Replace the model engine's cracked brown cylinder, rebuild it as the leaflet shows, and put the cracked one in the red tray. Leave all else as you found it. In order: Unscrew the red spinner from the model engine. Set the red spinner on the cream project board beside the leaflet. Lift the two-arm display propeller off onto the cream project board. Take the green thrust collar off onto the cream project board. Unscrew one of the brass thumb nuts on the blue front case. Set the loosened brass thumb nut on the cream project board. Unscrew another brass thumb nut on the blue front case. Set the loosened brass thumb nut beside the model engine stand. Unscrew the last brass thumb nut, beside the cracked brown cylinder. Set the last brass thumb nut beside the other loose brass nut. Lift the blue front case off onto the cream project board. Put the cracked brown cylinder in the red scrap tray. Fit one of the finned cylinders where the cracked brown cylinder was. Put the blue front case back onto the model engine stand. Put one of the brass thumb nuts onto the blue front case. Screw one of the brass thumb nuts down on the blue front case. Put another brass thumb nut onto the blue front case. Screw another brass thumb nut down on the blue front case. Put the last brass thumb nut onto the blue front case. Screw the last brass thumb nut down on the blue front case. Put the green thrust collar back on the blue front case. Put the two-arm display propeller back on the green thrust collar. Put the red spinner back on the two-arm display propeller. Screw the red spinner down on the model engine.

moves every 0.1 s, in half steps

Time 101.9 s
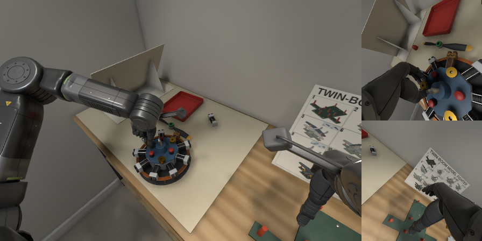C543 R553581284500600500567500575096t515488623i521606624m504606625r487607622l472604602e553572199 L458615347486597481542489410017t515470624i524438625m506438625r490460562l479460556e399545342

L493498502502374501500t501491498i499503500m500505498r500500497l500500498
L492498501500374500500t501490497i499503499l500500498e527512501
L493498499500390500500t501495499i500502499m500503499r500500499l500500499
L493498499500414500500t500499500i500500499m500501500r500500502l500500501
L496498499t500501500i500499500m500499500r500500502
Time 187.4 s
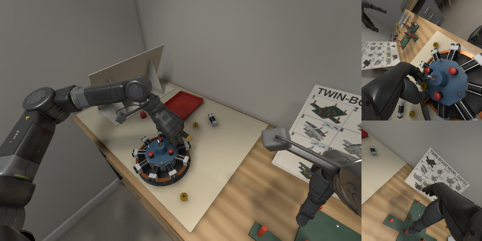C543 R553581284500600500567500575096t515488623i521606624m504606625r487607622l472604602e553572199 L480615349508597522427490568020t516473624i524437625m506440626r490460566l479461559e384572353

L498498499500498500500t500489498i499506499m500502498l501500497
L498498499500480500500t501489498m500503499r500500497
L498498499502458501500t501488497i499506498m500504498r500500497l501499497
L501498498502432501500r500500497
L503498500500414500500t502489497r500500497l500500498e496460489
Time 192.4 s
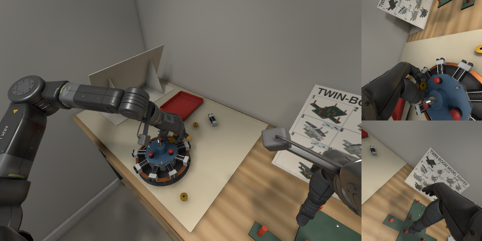C543 R553581284500600500567500575096t515488623i521606624m504606625r487607622l472604602e553571199 L480615349486597518402490482018t514471624i524438626m506438625r490460560l479460555e387560350

L503498502500386500500l500500498e579458481
L502496504502386501500r500499498l500499498
L500496503504386501500e592464471
L499498502506388499500e593470466
L499496502507388501500i499507498r499499499l500499499e592472461
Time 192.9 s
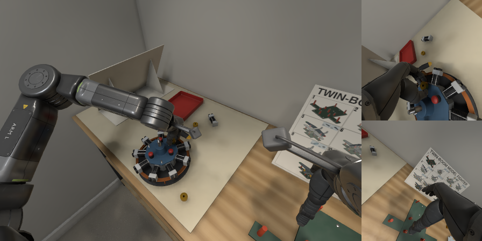C543 R553581284500600500567500575096t515488623i521606624m504606625r487607622l472604602e553571199 L480616349477597499469491405018t514471624i523439625m506439625r490459557l479460552e407551344

L499496502508388503500
L499496502508388506500
L497498500508388506500r500499499l500499500e584504462
L496498502505388507500e573506463
Re501504506 L496496502503392505500t503491498i499505499m500505499
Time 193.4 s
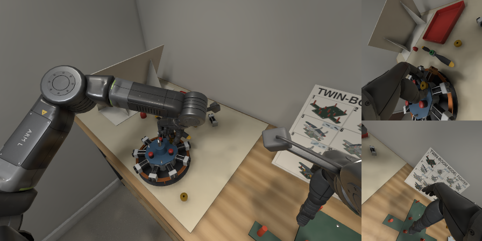C543 R553581284500600500567500575096t515488623i521606624m504606625r487607622l472604602e553571199 L480615350482597485561499421017t513470624i524439625m506438625r490458556l478458551e427550335

L496498502500412503500t501497500i500502500m500502500e546528488
L497498500499434502500t500501500i500499500m500500499r500501500l500501500e530516488
L497496498497466500500t500502500m500499499
Lt500503500i500497500m500499499
Lt500503500i500497500m500499500
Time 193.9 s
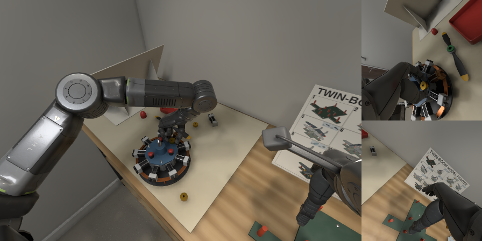C543 R553581284500600500566500575096t515488623i521606624m504606625r487607622l472604602e553571199 L480615350490597478591500458021t513472624i524437626m506435626r490458556l478459551e433553333

L498498499500500500500t500503500i500497500m500498500
Lt500501500i500497500
hold
L497500500498514499500i500500499
L496500499498534499500t501500500i500499500m500499500r500501504l501502502
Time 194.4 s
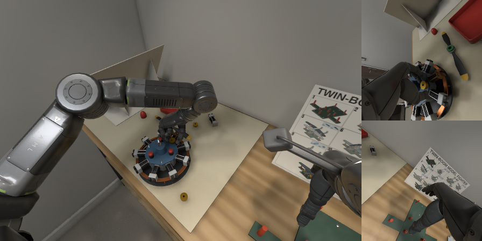C543 R553581284500600500567500575096t515488623i521606624m504606625r487607622l472604602e553571199 L480615350489597478590500456027t513475624i524433625m506433625r490458556l478459551e433553333

L497500498500564497500l501502505e484474498
L500498497500590497500t501500500m500499500r500501507l501501505
L501498496498606496500t501500500
L498496496495608493500r500500504e434470519
L497498498492610494500r500500502l500500502
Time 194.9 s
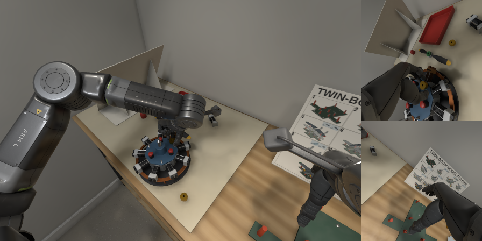C543 R553581284500600500566500575096t515488623i521606624m504606625r487607622l472604602e553572199 L480616349479597489535497406028t515475624i524432626m506432626r490460564l479461557e423546335

L497496498491610495500r500500502e419488528
L498500496490610497500l500500502
L498498496491612498500e410512533
L497498495496610499500l501500501
L497498495498610499500
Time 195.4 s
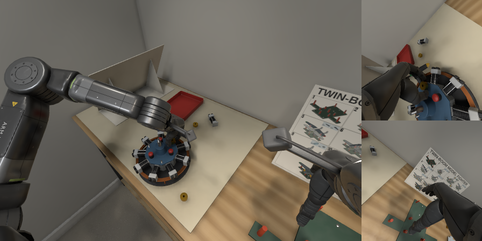C543 R553581284500600500566500575096t515488623i521606624m504606625r487607622l472604602e553572199 L480616349477597504442490419028t515474624i524432626m506432626r490460566l479461559e401546342

L494498495500610500500e418542530
L492498497500608500500e429542523
L494498498500606500500e440548521
L494500498498600499500
L496500499498596499500t500496501i500506500m500505500
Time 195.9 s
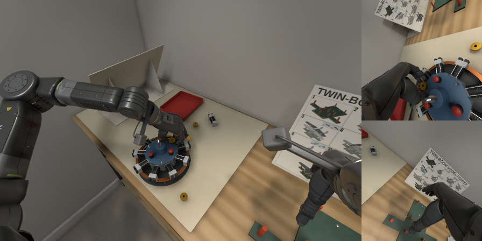C543 R553581284500600500566500575096t515488623i521606624m504606625r487607622l472604602e553572199 L480615349490597521401490499028t515474624i524432626m506432626r490460566l479461559e384558349

L496500499500596500500e489580527
L494498501500594500500t500495500i500507500m500506500
L493500499500580500500t500499500i500507500m500506500
L496496499500554500500t500497499i499502499m500501499
L497498498500506500500t500491498i498505498m500503498r500500499l500500499
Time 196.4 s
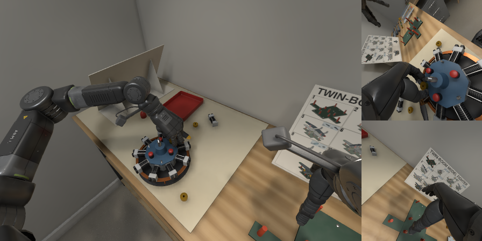C543 R553581284500600500566500575096t515488623i521606624m504606625r487607622l472604602e554572199 L480615349506597522423490564019t515472625i525439626m506438626r490460566l479461559e384572353

L498498499502462501500t500485496i498506497m500505497r500500497l500500497
L501498498502428501500t500488497i499506498m500505498
L503498500500410500500r500500497l501500497
L503498500500402500500t502489497r500500497l501499498e510452487
L503498500500398500500r500500497l501499498
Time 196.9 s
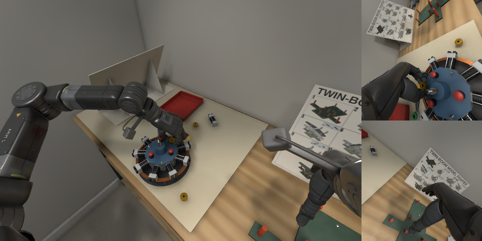C543 R553581284500600500567500575096t515488623i521606624m504606625r487607622l472604602e553572199 L480616349492597521401490511017t514470625i524439626m507437625r490460562l479460555e383565351

L503496502500394500500r500500497l500500498
L503498502500388500500e560456486
L502498504500388500500t501488497i499507498m499507498r500499497l500500498
L500496503503386500500t501490497i499506498m499506498e583458476
L500498503503386500500
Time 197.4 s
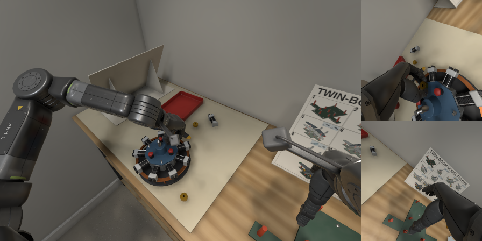C543 R553581284500600500567500575096t515488623i521606624m504606625r487607622l472604602e553572199 L480616349478597506434489426017t515470625i524439626m506437625r490459558l479460552e398554347

L499498502506386499500m500505498r499499499l500499499e589470468
L498498503507388501500t501489497e590476464
L496496502509390502500t502488497m500506498r500499499
L496496502509390505500t502487496i499506498m500506497r500499499l500499499e584502467
L496498502508390506500t502487497e585500460
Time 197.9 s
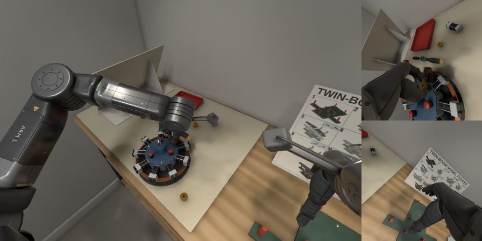C543 R553581284500600500567500575096t515488623i521606624m504606625r487607622l472604602e553572199 L480616349479597490525495403017t515470624i524439625m506437626r490458557l478459551e419550339

L496498502507390508500r500499499
L496496502506392505500t501491498i499505499m499505498e563524476
L493498502503410502500t500497499i499502499m500502499
L494496501500436500500t500501500i499500500m500501500r500501500e527510488
L496496499500486500500t501502500i500499500m500499500
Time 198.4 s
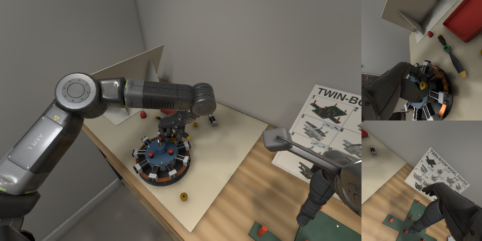C543 R553581284500600500566500575096t515488623i521606624m504606625r487607622l472604602e553572199 L480616350489597478588500453019t514470624i524438625m507436626r490458556l478458551e432553334

L500498497500534500500t501502500i500498500m500498500
L500500497498574499500t500502500i500498500m500498500e477476500
L501498498498598496500t500504500i500496500m500496500
L500498497497608495500t500502500m500497500
L498496496493612492500i500497500r500501502l500501502e427472521
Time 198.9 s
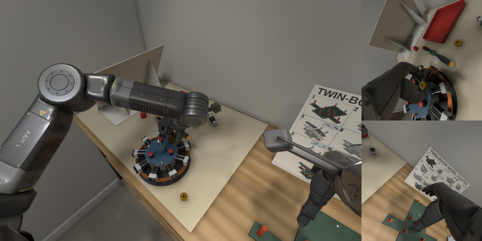C543 R553581284500600500567500575096t515488623i521606624m504606625r487607622l472604602e553572199 L481616349480597487545498411027t515474624i525433626m506432626r490458556l478458551e425547334

L497498498491610493500r500501506l500501503
L497498498491610495500i499499500l501502506e415492530
L498498496491608498500l500501504
L497496495493610499500m500501500r500500502l500500503
L497500495497610500500r500500502l500500502e413528533
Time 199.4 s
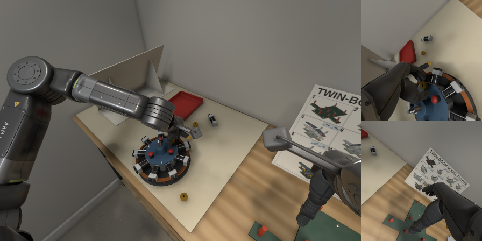C543 R553581284500600500567500575096t515488623i521606624m504606625r487607622l472604602e553572199 L480615349477597502452490413028t515474624i524432626m507431626r490460562l478460556e403546342

L495500496498610499500r500500502
L495498496500610500500r500500502l500500502e423542526
L492498497500606500500r500500502
L494498498500602500500l501500501
L494498498498598499500t500499500i500502500m500502500l501501501e461548517
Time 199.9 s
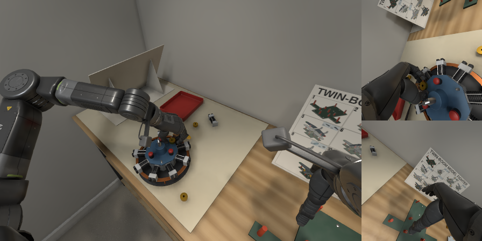C543 R553581284500600500566500575096t515488623i521606624m504606625r487607622l472604602e553572199 L480615349487597520401489488028t515474624i524432626m506432626r490460565l478460559e385557348

L496498499498598499500t500495500i500506500m500506500e478564521
Re500500500 L494498498500598500500i500506500e494582523
L493502499500590500500t501500500i500506500m500506500
L494500501500574500500t500501500i500507500m500501500
L497498500500548500500t500498499i500502499m500502499
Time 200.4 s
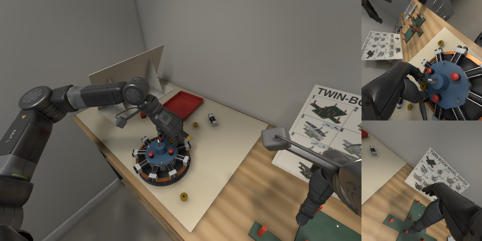C543 R553581284500600500567500575096t515488623i521606624m504606625r487607622l472604602e553572199 L480615349505597522421490561020t515473625i524438626m506437626r490460566l479461560e383571353

Lt500492498i499503498m500504498l500500499
Lt500486497i499505498m500506498r500500497l500500497
Lt500488497m500505498l501500497
Lr500500497
L498498499500496500500i499506498r500500497l501499497
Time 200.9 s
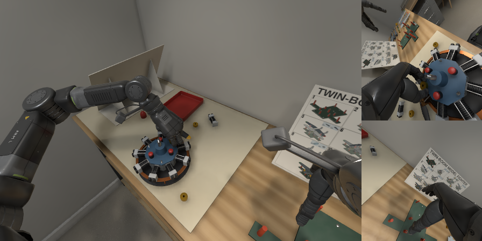C543 R553581284500600500566500575096t515488623i521606624m504606625r487607622l472604602e553572199 L480615349507597522427490568018t516471624i524438626m507438626r490460563l479461557e384573353

L500498497500478500500
L500498497500454500500r500500497l500500498
L501498498502428501500r500500497l500500498e488468493
L503498500502410501500
L503498500500402500500
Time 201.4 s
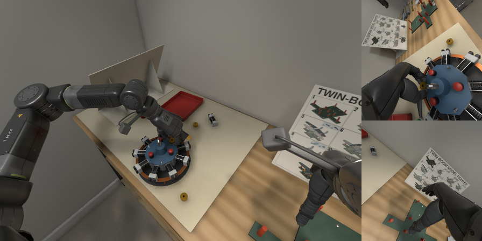C543 R553581284500600500567500575096t515488623i521606624m504606625r487607622l472604602e553572199 L480616349496597523405489529017t515471624i524439625m507438626r491460558l479460553e382567352

L503498500500398500500t501490498m499506498r499499498l500499498e524454489
L502498501500396500500
L503498502500390500500e562450483
L502498504501386498500r500498499l500499499
L499498504501386498500
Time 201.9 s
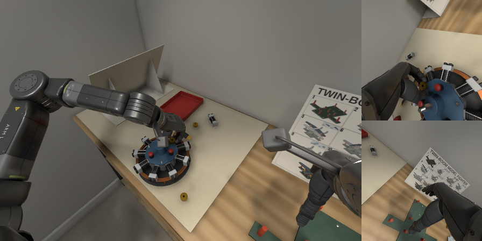C543 R553582284500600500567500575096t515488623i521606624m504606625r487607622l472604602e553572199 L480616349479597511419489442017t514471624i524439625m506438626r490459556l478459551e393556348

L499498504503386500500e589468474
L498498503504388501500
L498498503507388501500
L496498502509388502500e588496470
L496498502509390505500e587492461
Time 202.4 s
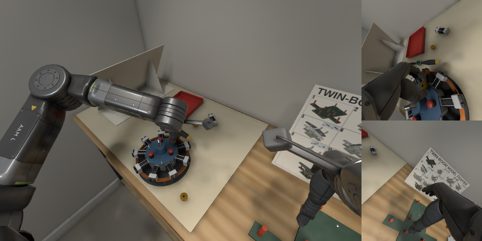C543 R553581284500600500567500575096t515488623i521606624m504606625r487607622l472604602e553572199 L480615349478597492505493400017t514471624i524439625m506438626r490457556l478458551e415551341

L496498502508392506500t503490497e581494459
L494498501508390506500
L494498501506390505500t502492498i499504499m500505498e563528478
L494498501502410504500t500497499i500502499m500502499e542520482
L494498501500434500500t499501501i500501500m500500499e530502481
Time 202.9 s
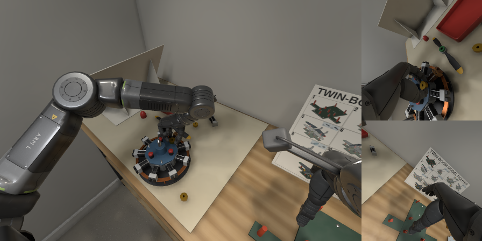C543 R553582284500600500567500575096t515488623i521606624m504606625r487607622l472604602e553572199 L480616350486597480583500444018t515470624i524438626m506437626r490457556l478458551e431554334

L496496499500482500500t499502500i500499500m500499500
L497500498500528500500t499502500i500498500m500499500
L501496496500570497500t500502500i500497500m500498500
L500498497498596496500t500504500i499495500m500495500r500500501l500500501e461464505
L500496497497608495500t500502500r500500503l500501504
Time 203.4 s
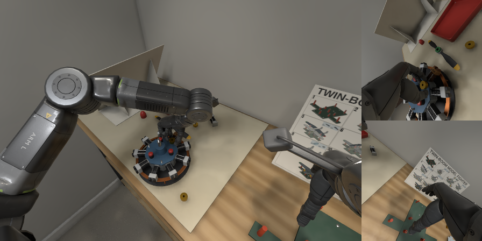C543 R553581284500600500566500575096t515488623i521606624m504606625r487607622l472604602e553572199 L480616349482597484563499422025t514474625i524434626m506434626r490457556l478458551e428548333

L500496497492610494500m500498500r500501503l501503504
L500500497491610495500t501500500r500502507l500501504e422484528
L498498499491612495500m500500499
L497498498492610497500r500500504l500500502e411502532
L497498495491610498500r500500502
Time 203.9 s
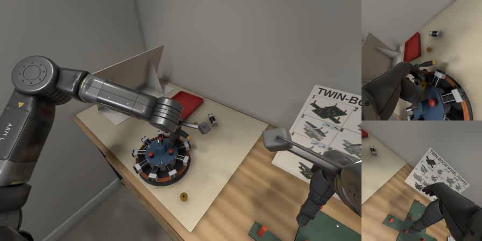C543 R553581284500600500567500575096t515488623i521606624m504606625r487607622l472604602e553572199 L481615349477597498471491405029t515475624i523432626m506431625r490459564l478460556e408545340

L497498495494610501500r500500502l500500502
L495498496497610500500l500500502e414536531
L494500495500610500500
L494498495501608498500l501500501
L494500498498604499500e440550521
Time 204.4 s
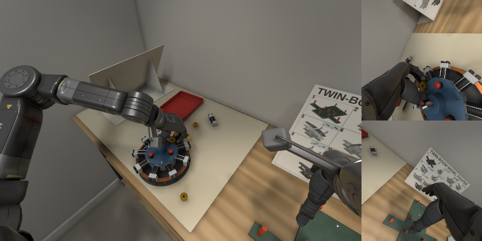C543 R553581284500600500566500575096t515488623i521606624m504606625r487607622l472604602e553572199 L480615349482597515409489461029t515475624i523432626m506431625r490459566l478460559e388554347

L493498499498598499500t500499500i500502500l501501501
L496498499498596499500t500495500i500506500m500505500e478564521
Re500500500 L494498498500598500500t500495500i500506500e493582525
L494500501500590500500t500495500i500507500m500505500
L494500501500574500500t500501500i500507500m500505500
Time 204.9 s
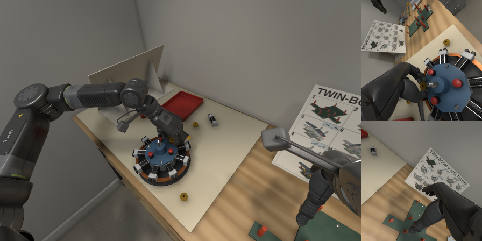C543 R553581284500600500567500575096t515488623i521606624m504606625r487607622l472604602e553572199 L480615349502597523414490550020t515471625i524437626m506436625r490459566l479461560e382570352

Li500502499m500505500
L498498499500492500500t499496499i500504499m500501500
L500498500502450501500t500488497i499505498m500501499r500500499l500499499
L500498500502420501500t501484496i499508498m500503498r500500497l500500497
L503498500500406500500t501488497i499507498l501500497e499456489
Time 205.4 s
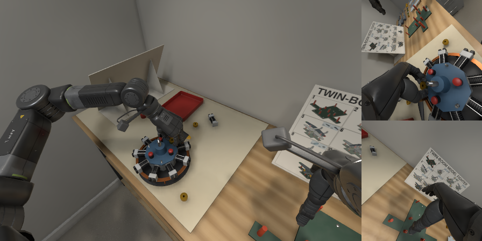C543 R552581284500600500567500575096t515488623i521606624m504606625r487607622l472604602e553572199 L480615349498597523408489538017t515470624i524439626m507437625r490459565l479461558e382569352

L503498500500400500500t502490498r500500497l501500497
L503498500500398500500t502489497m499506497r500500497l501499497
L503498502500392500500t502490498i498507498m499505498
L503498502500390500500t502488497m499506498r500500497l500500498e566456484
L500498503500388500500t502490497m500505498l500500498
